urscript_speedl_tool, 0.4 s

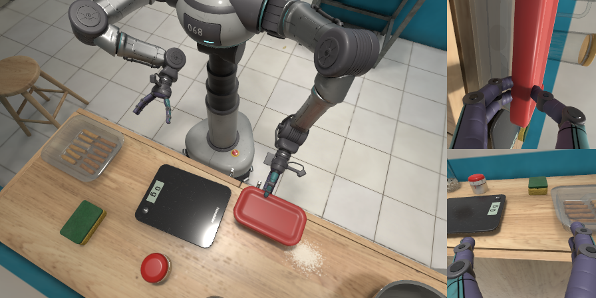R -202 562 387, -31 29 -90, -94 0 33, 83, tips 0 -50 96, 8 49 97, -8 49 97. L 106 596 172, -41 36 -84, -15 -93 -32, 11, tips 0 12 95, 8 -10 97, -8 -10 97. Camera 657, 0 89 45, 100 0 0

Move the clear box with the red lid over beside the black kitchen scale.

speedl(in_tool([0.000, 0.000, 0.000, 0.00, 0.00, 0.00]), a=5) # right
rq_move(0) # right
set_thumb([0.000, 0.000, 0.000]) # right
set_index([0.000, 0.000, 0.000]) # right
set_middle([0.000, 0.000, 0.000]) # right
speedl(in_tool([-0.024, 0.084, -0.030, 0.00, -0.08, 0.03]), a=5) # left
rq_move(254) # left
set_thumb([0.000, 0.000, 0.000]) # left
set_index([0.000, 0.000, 0.000]) # left
set_middle([0.000, 0.000, 0.000]) # left
